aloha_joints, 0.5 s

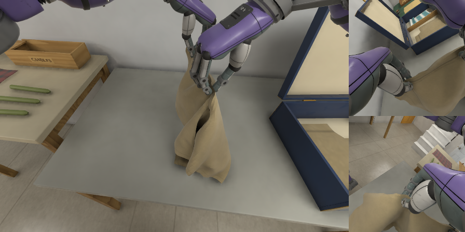R joints 123 49 -73 111 121 -77 -34, 411 -80 327, 0 0 -100, -15 99 0, 0, tips 16 43 122, 21 57 124, 4 57 123, -12 55 122. L joints 131 18 -88 71 117 -66 -29, 559 -57 327, 0 0 -100, -15 99 0, 0, tips 16 -42 123, 22 -57 125, 4 -56 125, -13 -51 122. Torso joints 402. Base. Head 0 50. Camera 173 0 517, 64 0 -77, 0 -100 0
[2.289, 0.315, -1.539, 1.246, 2.043, -1.160, -0.513, 0.00, 0.016, -0.042, 0.123, 0.022, -0.057, 0.125, 0.004, -0.056, 0.125, -0.013, -0.051, 0.122, 2.141, 0.864, -1.268, 1.939, 2.107, -1.348, -0.591, 0.00, 0.016, 0.043, 0.122, 0.021, 0.057, 0.124, 0.004, 0.057, 0.123, -0.012, 0.055, 0.122, 0.402, 0.000, 0.000, 0.000, 0.000, 0.872]

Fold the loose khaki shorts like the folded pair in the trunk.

[2.234, 0.425, -1.575, 1.348, 2.030, -1.104, -0.555, 0.00, 0.016, -0.051, 0.120, 0.021, -0.048, 0.122, 0.005, -0.053, 0.123, -0.013, -0.051, 0.122, 2.099, 0.799, -1.344, 1.971, 2.017, -1.232, -0.550, 0.00, 0.017, 0.048, 0.120, 0.020, 0.052, 0.122, 0.004, 0.057, 0.124, -0.013, 0.056, 0.122, 0.402, 0.000, 0.000, 0.000, 0.001, 0.871]
